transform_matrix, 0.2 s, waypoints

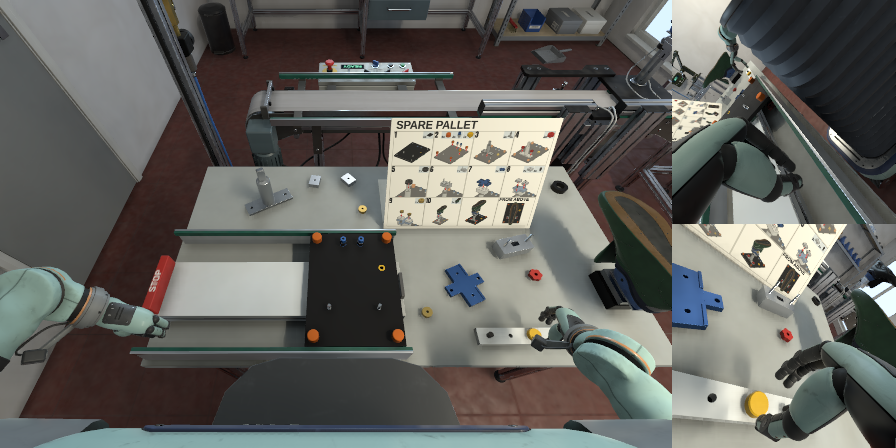R 247 -447 61, 0 0 -100, 87 -50 0, 41, tips 12 13 104, 20 67 106, 5 67 105. L 223 347 125, 0 0 -100, -1 100 0, 0, tips 12 -31 104, 13 -48 106, 6 -36 62. Base. Head 0 54. Camera 72 1 718, 57 0 -82, 0 -100 0
right matrix: 0.496 0.869 0.004 0.247 0.869 -0.496 0.000 -0.447 0.002 0.004 -1.000 0.061; gripper: 0.041; thumb: 0.012 0.013 0.104; index: 0.020 0.067 0.106; middle: 0.005 0.067 0.105
left matrix: -1.000 -0.011 -0.001 0.223 -0.011 1.000 0.000 0.347 0.001 0.000 -1.000 0.125; gripper: 0.000; thumb: 0.012 -0.031 0.104; index: 0.013 -0.048 0.106; middle: 0.006 -0.036 0.062
base: 0.000 0.000 0.000
head: 0.001 0.948

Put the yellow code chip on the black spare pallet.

right matrix: 0.495 0.869 0.004 0.248 0.869 -0.495 -0.001 -0.446 0.001 0.004 -1.000 0.061; thumb: 0.012 0.014 0.104; index: 0.020 0.066 0.106
left matrix: -1.000 -0.011 -0.002 0.223 -0.011 1.000 -0.002 0.347 0.002 -0.002 -1.000 0.125; thumb: 0.012 -0.030 0.105
